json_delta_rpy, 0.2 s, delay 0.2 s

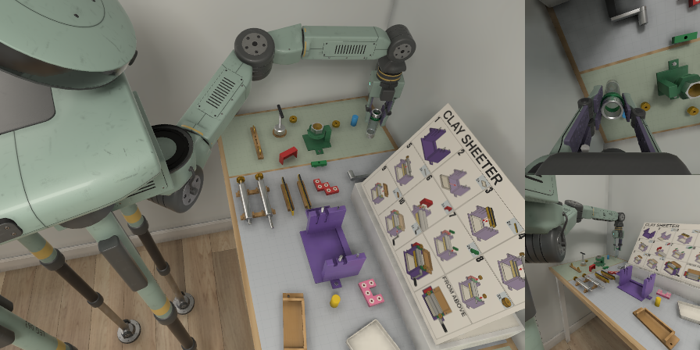R 860 78 120, 0 0 -100, -87 49 0, 31. Base. Camera 207 -512 877, 26 56 -79, 90 -43 -1

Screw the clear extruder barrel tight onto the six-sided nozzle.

{"arm": {"position": {"x": -36.1, "y": 20.9, "z": 12.3}, "rotation": {"roll": -0.1, "pitch": -0.2, "yaw": 13.6}, "grip": 0.23}}
